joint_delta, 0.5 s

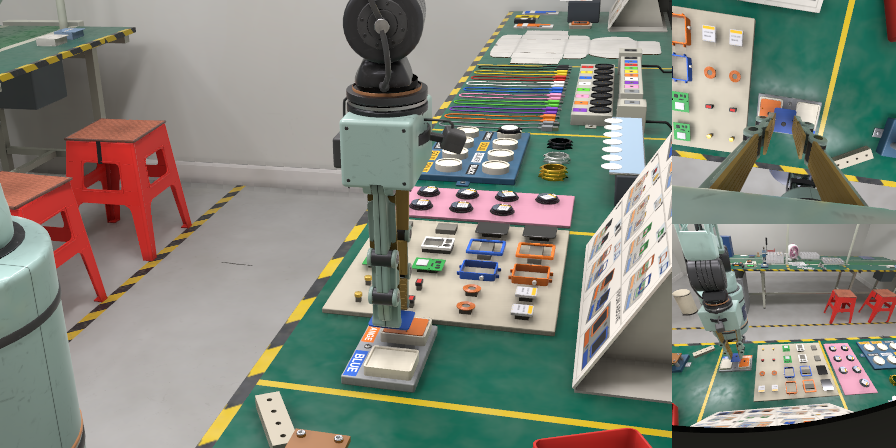R joints 75 33 134 6 13 9, 172 -519 878, 2 0 -100, -100 -1 -2, 35. Torso joints 113. Camera -787 -753 1371, 89 28 -37, 28 -96 -4

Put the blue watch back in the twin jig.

R544512501443488512498
